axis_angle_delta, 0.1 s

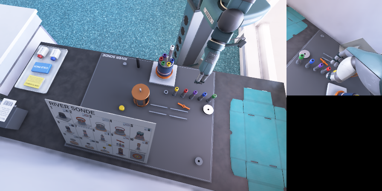R 389 -289 178, -1 0 -100, 73 -68 -1, 32, tips 15 23 125, 23 70 126, 7 70 125. Base. Camera 621 -610 732, -35 7 -93, 25 97 -2

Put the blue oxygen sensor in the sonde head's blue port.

position: 3.7 2.1 -2.7; rotation: -0.01 -0.08 1.00 4.8; gripper: 3.1; thumb: 0.0 0.1 0.0; index: 0.0 0.0 0.0; middle: 0.0 0.0 0.0
base: 0.0 0.0 0.0
